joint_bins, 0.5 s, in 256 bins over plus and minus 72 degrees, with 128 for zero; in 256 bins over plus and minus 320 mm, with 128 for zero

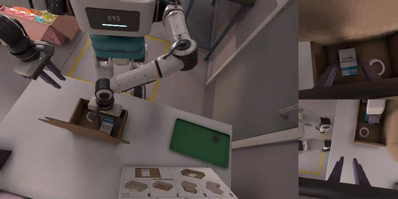R joints 130 65 -113 127 -66 84 -15, 347 -235 962, 3 13 -99, 96 -28 -1, 30. L joints 102 4 -113 87 -92 62 69, 504 -46 822, 27 -8 -96, -27 -96 1, 69. Torso joints 290. Base. Camera 682 66 1548, -40 13 -91, 5 99 12

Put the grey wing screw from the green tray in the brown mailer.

128 128 128 128 128 128 128 60 138 133 136 131 137 138 122 137 128 128 128 128
